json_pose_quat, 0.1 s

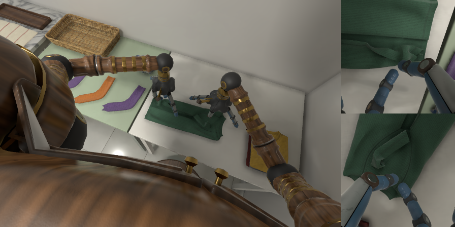R 534 -56 76, -6 2 -100, 97 -24 -7, 6, tips 0 -13 179, 145 0 158, 0 13 178, -146 0 157. L 524 246 78, -6 4 -100, -80 60 7, 6, tips 0 13 179, 146 0 157, 0 -13 179, -146 0 158. Base. Camera 92 24 916, 38 15 -91, 37 -93 0
{"right": {"position": [0.534, -0.056, 0.076], "rotation": [0.028, -0.786, -0.617, 0.018], "gripper": 0.006, "thumb": [0.000, -0.013, 0.179], "index": [0.145, 0.000, 0.158], "middle": [0.000, 0.013, 0.178], "ring": [-0.146, 0.000, 0.157]}, "left": {"position": [0.524, 0.246, 0.078], "rotation": [0.018, 0.446, -0.895, -0.030], "gripper": 0.006, "thumb": [0.000, 0.013, 0.179], "index": [0.146, 0.000, 0.157], "middle": [0.000, -0.013, 0.179], "ring": [-0.146, 0.000, 0.158]}, "base": [0.000, 0.000, 0.000]}

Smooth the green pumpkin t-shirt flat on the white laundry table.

{"right": {"position": [0.535, -0.056, 0.074], "gripper": 0.007, "index": [0.147, 0.000, 0.157], "middle": [0.000, 0.014, 0.179]}, "left": {"position": [0.525, 0.244, 0.076], "gripper": 0.007, "ring": [-0.146, 0.000, 0.157]}}
